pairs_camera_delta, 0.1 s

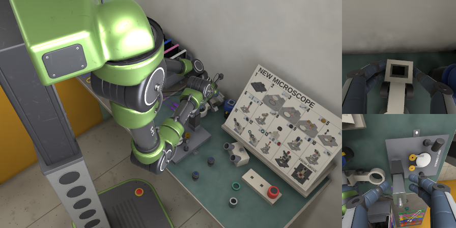R 109 -19 1443, -19 50 85, -74 49 -46, 41, tips 0 -29 145, 12 28 146, -12 28 146. L 229 -82 1644, 41 32 85, 56 65 -52, 46, tips 0 32 146, 12 -31 147, -12 -31 147. Base. Camera 1991, 0 -63 -78

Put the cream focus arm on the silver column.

R: position x=+0 y=+0 z=+0 grip=-1 thumb thumb_x=+0 thumb_y=+1 thumb_z=+0 index index_x=+0 index_y=+0 index_z=+0 middle middle_x=+0 middle_y=+0 middle_z=+0 | L: position x=+0 y=+0 z=+0 grip=-17 thumb thumb_x=+0 thumb_y=-26 thumb_z=-10 index index_x=+0 index_y=+20 index_z=-6 middle middle_x=+0 middle_y=+20 middle_z=-6 | base forward=+0 left=+0 turn_left=+0.0
